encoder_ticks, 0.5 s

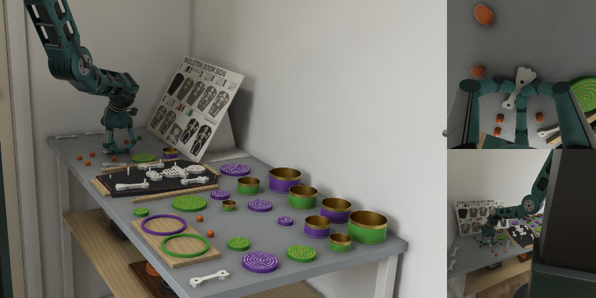R joints -71 19 56 40 -58 106, 164 421 -2, 0 0 -100, 62 -79 0, 8, tips 0 -20 136, 7 4 137, -8 5 137. Torso joints 788. Base. Camera 658 -1321 593, -9 95 -30, 99 10 4
1242,2263,2684,2498,1393,3254,8,0,-20,136,7,4,137,-8,5,137,788,0,0,2048

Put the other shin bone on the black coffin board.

1274,2234,2837,2497,1175,3179,0,0,-16,135,3,2,134,-4,3,134,788,0,0,2048
